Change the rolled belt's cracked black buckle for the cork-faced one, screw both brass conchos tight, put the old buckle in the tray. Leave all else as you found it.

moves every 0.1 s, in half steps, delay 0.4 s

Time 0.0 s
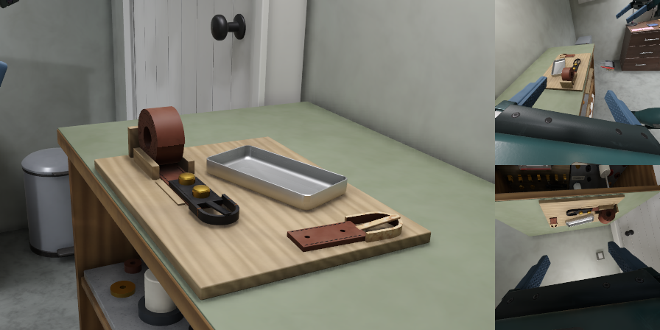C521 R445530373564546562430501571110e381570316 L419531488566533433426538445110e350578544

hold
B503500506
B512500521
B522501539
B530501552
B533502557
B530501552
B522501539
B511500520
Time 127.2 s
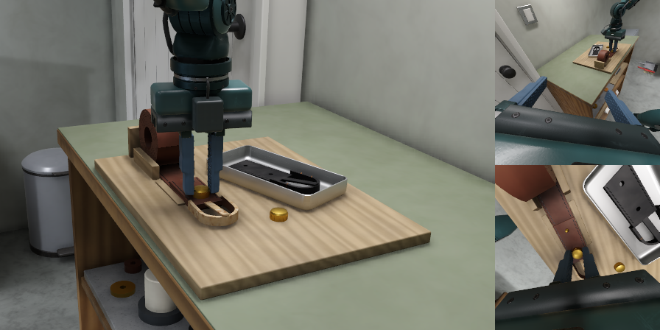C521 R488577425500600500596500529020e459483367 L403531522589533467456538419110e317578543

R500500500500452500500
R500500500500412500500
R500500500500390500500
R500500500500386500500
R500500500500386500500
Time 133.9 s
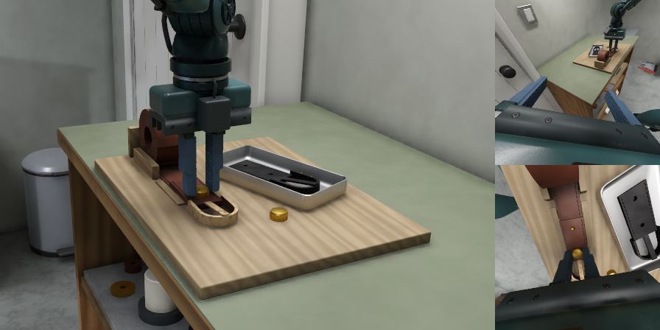C521 R488577425501600500589499545020e460486365 L403531522589533467456538419110e317578543

hold
R498500499500500500500
hold
hold
R500500500500500500510
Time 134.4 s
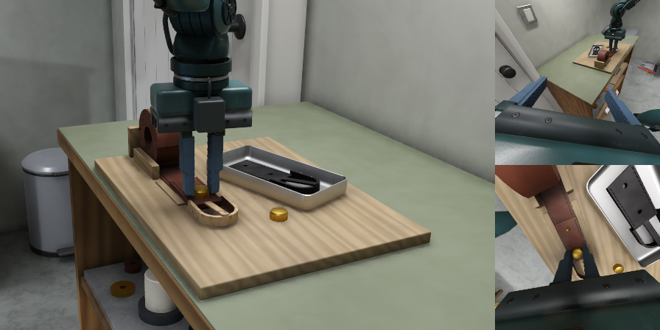C521 R488577425500600500594500533020e460484366 L403531522589533467456538419110e317578543

R500500500500500500507
hold
R500500500
R503492499500494500500
R508478498500484500500
R520474493500476500500
R533484486500470500500
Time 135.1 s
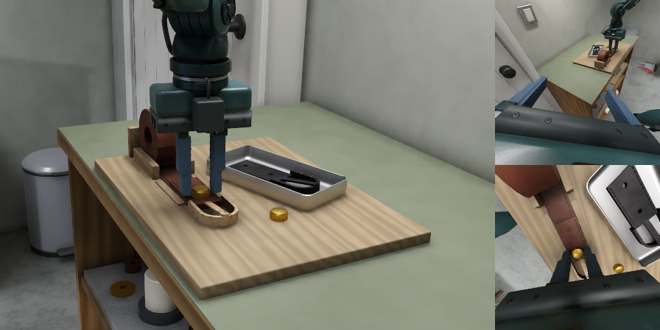C521 R488577425500600500595500532026e459484366 L403531522589533467456538419110e317578543

R542494482500464500504
R545500481499462502500
R545500481498464499500
R545500481498464499500
R545500481500464500500
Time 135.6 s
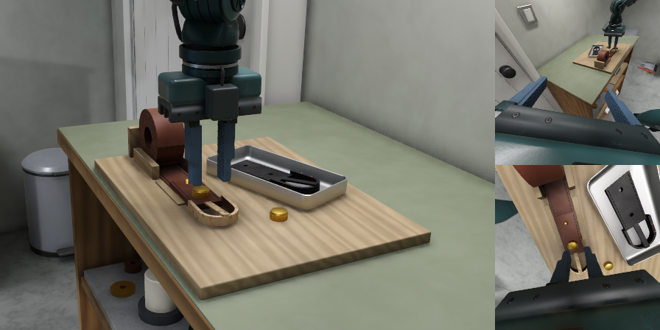C521 R492573423500600500588500547026e459485364 L403531522589532467456538419110e317578543

R545500481500464500500
R541500484500468500500
R535502487500472500500
R525504491500460500500
R512504495498434499500e506520494
